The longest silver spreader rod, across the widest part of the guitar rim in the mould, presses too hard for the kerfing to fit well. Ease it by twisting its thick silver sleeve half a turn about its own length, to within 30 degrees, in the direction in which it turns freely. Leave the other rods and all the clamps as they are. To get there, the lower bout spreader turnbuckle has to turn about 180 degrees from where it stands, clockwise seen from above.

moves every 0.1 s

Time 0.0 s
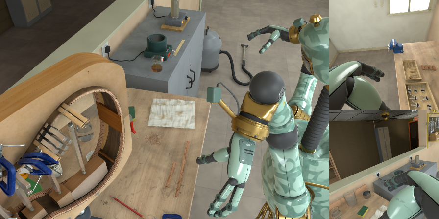C540 R577625486418556487481494598081t513490603i518589604m503590605e635652486 L517615332444582510484478596080t513510603i518411604m503411605e564620369

R501500498 L501500498
L500501498
L495502496500502501500
L487504493500505502500
L479508489500508503500
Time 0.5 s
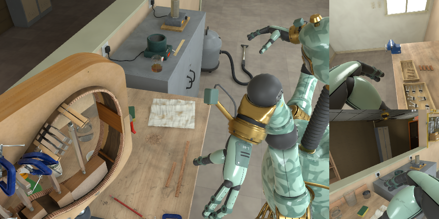C540 R577625486418556487481494598081t513490603i518589604m503590605e635652486 L514615331443581511488478597080t513510603i518411604m503411605e563620369

L471511487500511504500e497499493
L463514487501513506500e497498490
L456518488501514508500e496498489
L451522492502515510500e495499489
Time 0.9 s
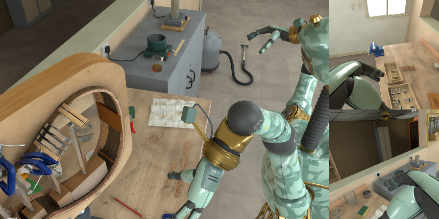C540 R577625486418556487481494598081t513490603i518589604m503590605e635652486 L498621327440576523508477597080t513510603i518411604m503411605e561619364

L449525497503516513500e494499488
L448527502504515515500e494500487
L450528508504513516500e494500486
L454528514505511517500e495500485
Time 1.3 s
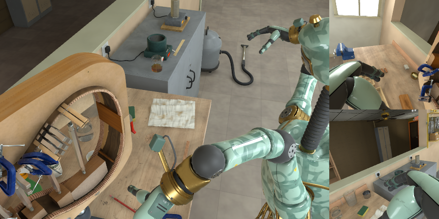C540 R577625486418556487481494598081t513490603i518589604m503590605e634652486 L478631328434564539531476592080t513510603i518411604m503411605e558619358

L459528520507508517500e495500485
L466526524507506516500e494501485
L474522527507504516500e495501485
L481519528507501515500e496502485
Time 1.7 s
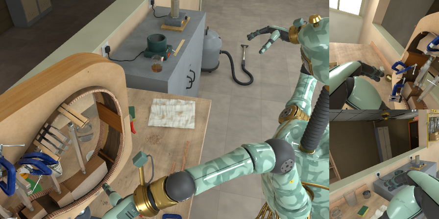C540 R577625486418556487481494598081t513490603i518589604m503590605e635652486 L459643339425540553548477585080t513510603i518411604m503411605e556619352

L489516528506499513500
L495512527506499511500
L500508525505498509500
L504505521504497507500e497502491
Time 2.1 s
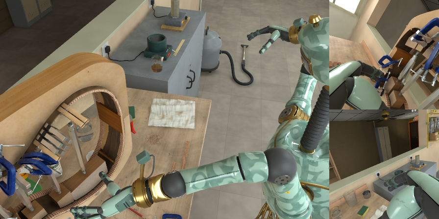C540 R577625486418556487481494598081t513490603i518589604m503590605e635652486 L455648350420524554550478584080t513510603i518411604m503411605e555620347

L506503517503497506500e497502490
L506501513502498505500e497502492
L506500509501499503500e498502495
L504500505501499502500e498502497
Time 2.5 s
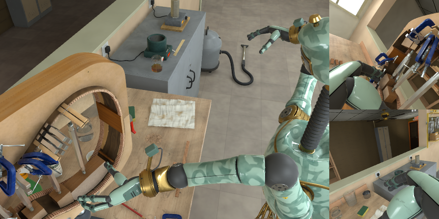C540 R577625486418556487481494598081t513490603i518589604m503590605e635652486 L457648359416515552548480585080t513510603i518411604m503411605e555620343

L503500501
hold
hold
hold
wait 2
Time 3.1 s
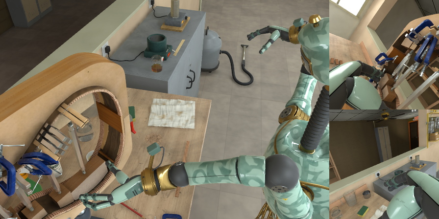C540 R577625486418556487481494598081t513490603i518589604m503590605e635652486 L458648359415514551548480585080t513510603i518411604m503411605e555620342

L502501497
hold
L501500497
hold
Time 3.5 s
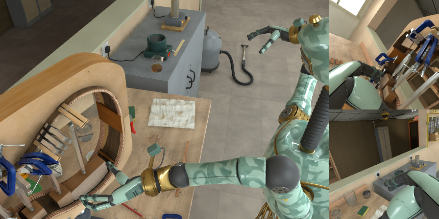C540 R577625486418556487481494598081t513490603i518589604m503590605e635652486 L458648359415514551548480585080t513510603i518411604m503411605e555620342

hold
L498503504500499502500t500493501i500507501m500507500
L494506510500498504500t500488501i500512501m500512500
L488510518499497506500t500488501i500513501m500512500
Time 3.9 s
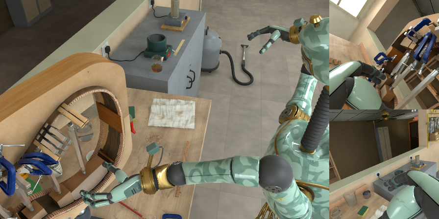C540 R577625486418556487481494598081t513490603i518589604m503590605e635652486 L456650362414510549547482586069t513501605i518421606m503419605e553621343

L483514525498497508500t500488500i500511500m500512500
L478517532498496510500t500489500i500511500m500512500
L476519536499496510500t500489500i500510500m500512500
L478519535499497509500t500495500i500501500m500501500
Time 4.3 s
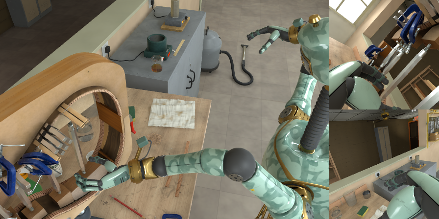C540 R577625487418556487481494598081t513490603i518589604m503590605e635652486 L445657377410500544544491589042t513489605i518434606m504434605e540630356

L482516529499497507500t501484498i500508499m500504499
L487512522500498504500t500500499i500502500m500501500
L490509516500499502500t501489498i500511498m500507499
L494506510t499504500i500499500m500502500
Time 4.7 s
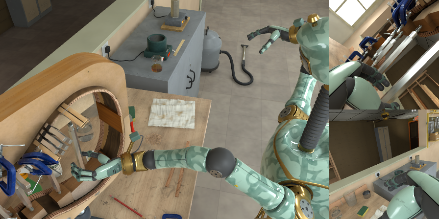C540 R577625486418556487481494598081t513490603i518589604m503590605e635652486 L439662387409495541542494591029t513480603i518441605m504437605e533642367

L497504505500500501500t499503501
L499502501
hold
hold
hold
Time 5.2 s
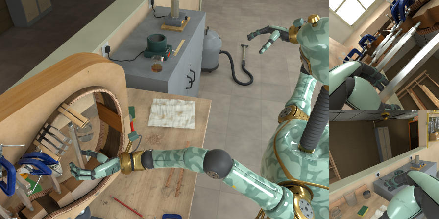C540 R577625486418556487481494598081t513490603i518589604m503590605e635652486 L438663388409494541542494591036t512485605i518436605m504437605e531645368

hold
hold
Lt500494500i500505500m500504500
L501500498
Lt500494500i500505500m500504500
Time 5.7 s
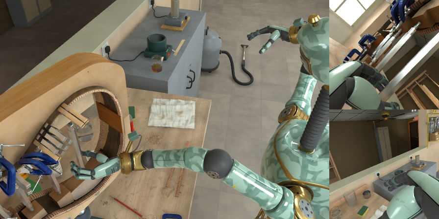C540 R577625486418556487481494598081t513490603i518589604m503590605e635652486 L438663388409494541542494591027t512480605i518441605m504440605e531645368

Lt500495500i500505500m500504500
Lt500495500i500505500m500504500
Lt500495500i500505500m500504500
Lt500496500i500505500m500504500
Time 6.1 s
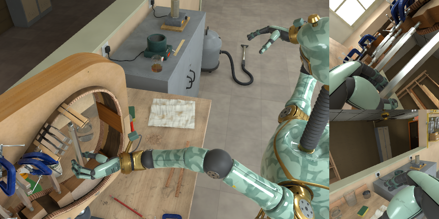C540 R577625486418556487481494598081t513490603i518589604m503590605e635652486 L438663388409494541542494591016t513475605i518446605m504445605e531645368

Lt500495500i500505500m500504500
Lt500495500i500505500m500504500
Lt500495500i500505500m500504500
Lt500495500i500506500m500504500
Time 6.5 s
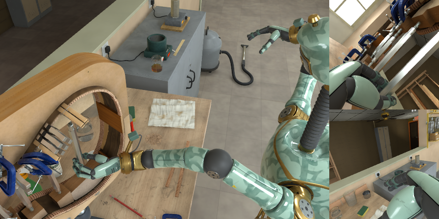C540 R577625486418556487481494598081t513490603i518589604m503590605e635652486 L438663388409494541542494591007t513470605i518452606m504450605e531645368

Lt500500499i500502500m500504501
Lt500500499i500501499m500505500
Lm500505500
Lt500498499i500503499m500502499
Lt501486496i499510497m500503498
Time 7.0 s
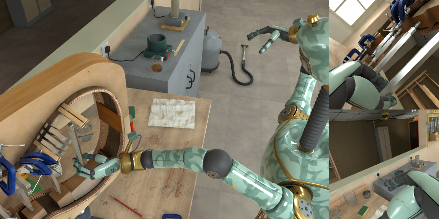C540 R577625486418556487481494598081t513490603i518589604m503590605e635652486 L438663388409494541542494591005t513471604i518453605m504454606e531645368

Lt503474488i498518492m500507495
Lt504467482i498522488m501510494
L503499497500502500500t504469483
L504499496500506501500i497519490
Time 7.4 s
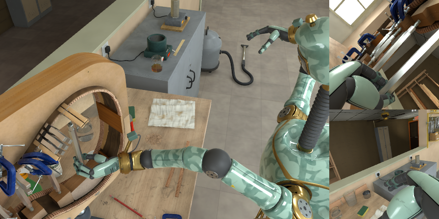C540 R577625487418556487481494598081t513490603i518589604m503590605e635652486 L437663389410494543543494590000t513466603i518457604m505457604e532644368

L505499494500511501500m499507496
R503499497 L504499493500515501500t504472484
L504499493500518502500
L505500491499519502500
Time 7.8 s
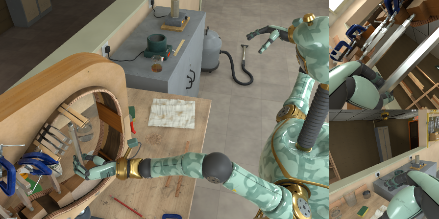C540 R577625487418556487481494598081t513490603i518589604m503590605e635652486 L437663390421493561561495579000t513464602i517456604m504459603e531641360

L505500490500519502500t504475485i499520489
L504500490500519501500
L504500490500520501500
L503500489500520502500
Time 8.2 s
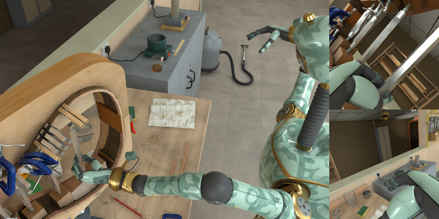C540 R577625487418556487481494598081t513490603i518589604m503590605e635652486 L438663390440492579580497560000t513464602i517456604m504459603e529644346

L502499489500519502500
L500499488500518502500e491525490
L499499487500518503500e490523504
L498500487500518502500
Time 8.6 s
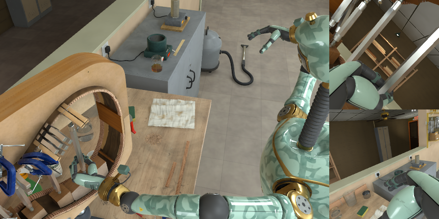C540 R578625487418556487481495598081t513490603i518589604m503590605e635651486 L439662390469491595595501532000t512464602i517458604m504460602e526654340

L497501486500516501500
L498501487500511500500
L499501488500507500500
L498501488500503500500
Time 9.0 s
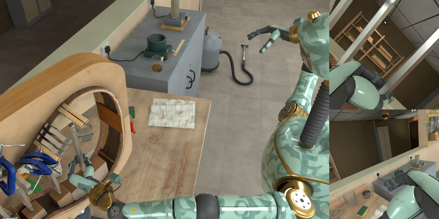C540 R578626487418556487481494598081t513490603i518589604m503590605e635650485 L440662390487492599599502513000t512465602i517458603m504460602e522665346

hold
hold
hold
Lt502485494i499509496m500502499
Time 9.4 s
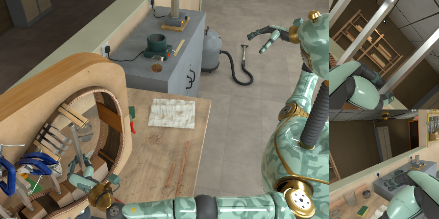C540 R577626487418556487481495598081t513490603i518589604m503590605e635650485 L440662390488492599599502513000t512465602i517458603m504460602e522666347

Lt500499500i500501500m500501500
Lt500501500i501499500m500499500
L499501490t500501499i501498499m500497499
Lt500500499i500497500m500497499
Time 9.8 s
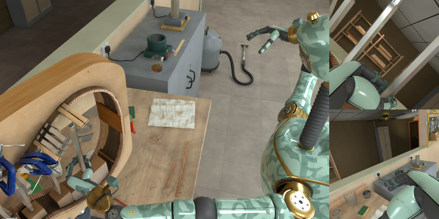C540 R577625486419557487481494598081t513490603i518589604m503590605e635650485 L439663388487492599599501513006t512474604i517455604m504455603e522666346

L501499494t500503499i500491501m500490500
L502499497t501505499i500486501m500488500
L503500500t501505499m500486501
L502500502t501504500i501494501m500493502
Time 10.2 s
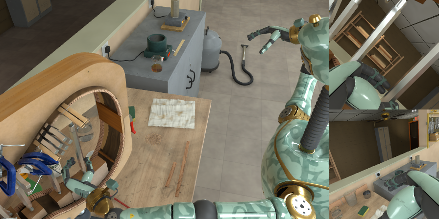C540 R577625485418556487481494598081t513490603i518589604m503590605e634652486 L439663386487492599599502513025t512480604i517443605m504443604e522665346

hold
L503499500500497500500t500499501
L506498498501492500500
L510498498501489500500
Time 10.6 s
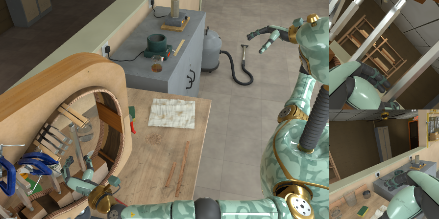C540 R577625487418556487481494598081t513490603i518589604m503590605e634652487 L438663387481491598598501519028t513482604i518441606m504441605e523659344

L510499500500485499500
L508501500500482498500e508482492
L506502501500481498500e506481507
L504502502500479498500
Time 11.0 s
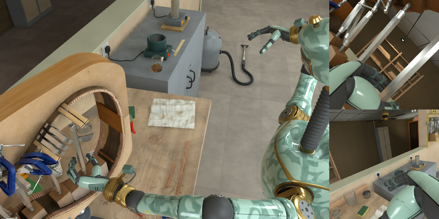C540 R577625486418556487481494598081t513490603i518589604m503590605e635652486 L440662388454490588589499546027t513481605i518441606m504441605e527650340

L502502502500477498500
L502501501500475498500
L502500501500473498500
L503499500501471498500
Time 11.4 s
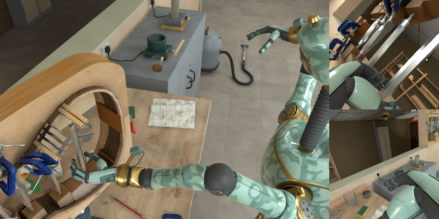C540 R577625487418556487481494598081t513490603i518589604m503590605e635652486 L440663388428493569569497572027t513481605i518441606m504441605e530642355

L503499500502471498500
L502500500502474498500
L501501499501479498500
L501501498501485498500
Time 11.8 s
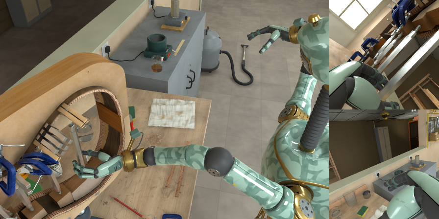C540 R577625487418556487481494598081t513490603i518589604m503590605e635652486 L440662388406495534535494594027t513481605i518441606m504441605e532645369

L501501498501490499500
L502501498501495499500
L502500498
hold
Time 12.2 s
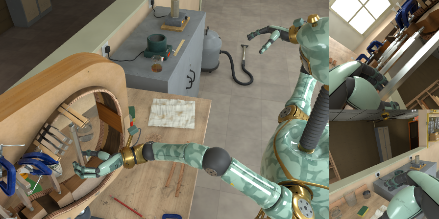C540 R577625486418556487481494598081t513490603i518589604m503590605e635652486 L439663388404496528528493596027t513481605i518441606m504441605e532647372

hold
Lt500498500i500503500m500502500
Lt500495500i500507500m500505500
Lt500495500m500505500
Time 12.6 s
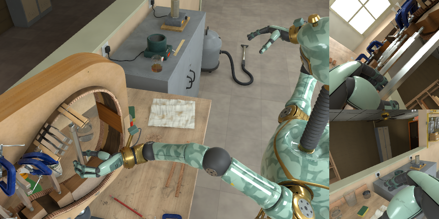C540 R577625486418556487481494598081t513490603i518589604m503590605e635652486 L439663388404495528528493596020t513478605i518446606m504444605e532647372

Lt500495500i500507500m500505500
Lt500495500i500507500m500505500
Lt500495500i500504500m500505500
Lt500495500i499501499m500506500
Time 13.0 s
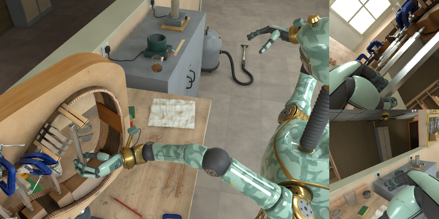C540 R577625486418556487481494598081t513490603i518589604m503590605e635652486 L439663388404496528528493596009t513472605i518450606m504450606e532647372

Lt500495500m500506500
Lt500495500m500506500
Lt500497499i500504499m500502499
Lt501485494i500513496m500506496
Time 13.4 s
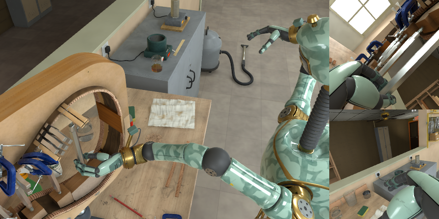C540 R577625486418556487481494598081t513490603i518589604m503590605e635652486 L439663388404495528528493596005t513469605i518450606m503452607e532647372

Lt503474487i499521491m501511493
Lt504470482i498523488m501513492
L504499498500503501500t504473484m500510494
L505499497500507501500i498519490
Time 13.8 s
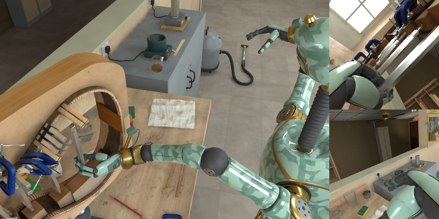C540 R576625487418557487481494598081t513490603i518589604m503590605e635652486 L438663389405495532532493595000t514461601i518455604m503459602e532647372

L507498495499512501500t503477487i498519490m500506497
L507499494500516502500
L507499493500518502500
L506499492500519502500
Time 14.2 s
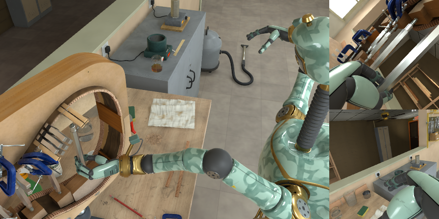C540 R577625487418556487481494598081t513490603i518589604m503590605e635652486 L438663389416493554554495584000t513461601i518455604m503459602e533641365

L505499492500519502500
L505500491499519501500
L504500490499519501500
L504500490500520502500
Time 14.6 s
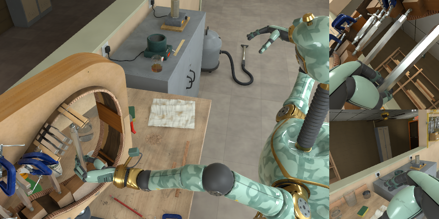C540 R577625487418556487481494598081t513490603i518589604m503590605e635652486 L439663390435492576576497565000t513461601i518455604m503460602e531641353

L503500490500520502500i498520489m501504498
L502499489500519502500
L502499489500519502500
L500499488500519502500e492526488
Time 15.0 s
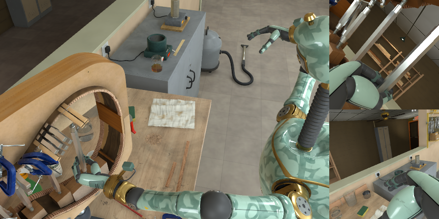C540 R577625487418556487481494598081t513490603i518589604m503590605e635652486 L440663390461491592592499539000t513461602i518456604m504460602e528649339

L499499487499514502500e492519501
L500500488499509501500i498519490m500505497e494513506
L500500488500505500500e495508507
Le497503507
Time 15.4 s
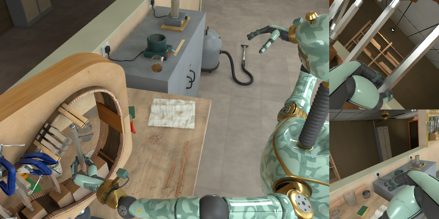C540 R577626487418556487481495598081t513490603i518589604m503590605e635651486 L441663390473492596596501527000t513462602i518456604m505460602e526654339

L500500489
hold
Lt503479489i498518491
Lt501490496i499508497m500502499
Lt500501500i500499500m500499500
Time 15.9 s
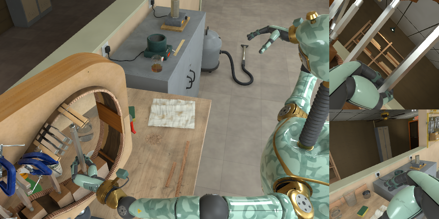C540 R577625487418556487481494598081t513490603i518589604m503590605e635651485 L440663390473492596596501527000t513462602i518456604m505460602e525654339

Lt500501500i500499500m500498500
Lt500501500i500498500m500497500
Lt500500499i500497500m500497499
L502500494t500506499i500489500m500490500
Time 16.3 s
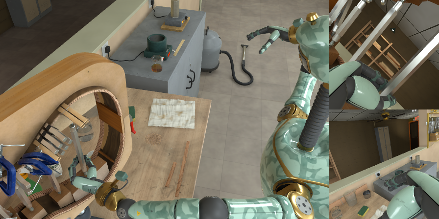C540 R577625486418556487481494598081t513490603i518589604m503590605e635651486 L440663388473492596596501527004t513470604i518453605m505455604e526654339

R502500499 Lt500509500i500486500m500488500
L501500498t500510499i500491500m499486500
L501500501t500509500i500497501m498493501
L502500504t500504501m499498501
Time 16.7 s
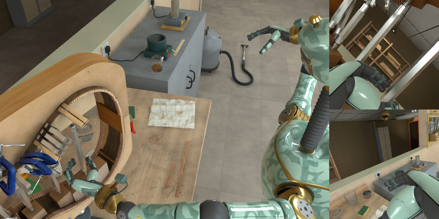C540 R577625485418556487481494598081t513490603i518589604m503590605e634652486 L440663386473492596596501527029t513481603i518441605m504440604e526654340

L503499503500496500500t500500501m499501501
R502500501 L505499501501489500500t500497501
L507499500501484499500
L507500500501482498500
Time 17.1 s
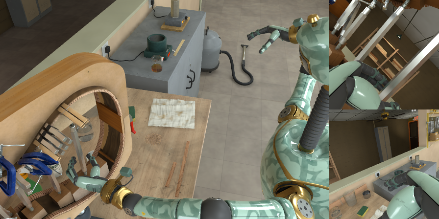C540 R577625487418556487481494598081t513490603i518589604m503590605e635652486 L440662388460491591592500540027t513481605i518441606m503441605e527650338

L505500499500480498500
L502500499500476498500
L501500500501471498500
L501500501501469498500
